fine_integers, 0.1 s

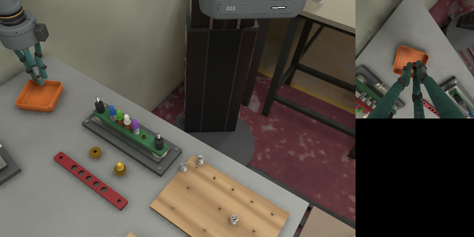R 222 -580 76, 1 1 -100, -79 61 0, 16. Base. Camera 940 -192 737, -64 2 -77, 3 100 0
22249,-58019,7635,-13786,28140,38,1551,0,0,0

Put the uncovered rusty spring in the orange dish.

22253,-57919,6935,-13772,28138,48,1167,10,11,-1
